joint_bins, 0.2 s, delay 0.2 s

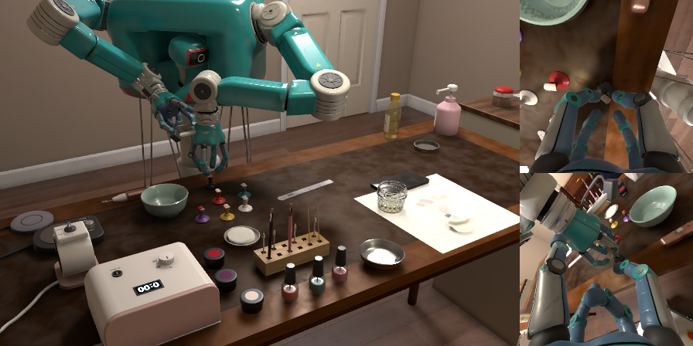R joints 103 12 -117 135 -5 -77 -56, 277 84 125, 49 74 -47, -25 -40 -88, 44, tips 0 -75 123, 22 0 124, 0 -17 79, -22 0 123. L joints 53 48 -61 125 -112 95 -4, 340 177 55, -1 -1 -100, 7 -100 1, 26, tips 0 20 123, 20 0 123, 0 -20 123, -23 0 123. Torso joints 396. Camera 1436 631 612, -86 -25 -44, -28 96 0

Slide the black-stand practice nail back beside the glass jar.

128 128 128 128 128 128 128 90 128 128 128 128 128 128 128 128 128 128 128 128 125 127 125 125 123 125 126 53 128 128 128 128 128 128 128 128 128 128 128 128 128
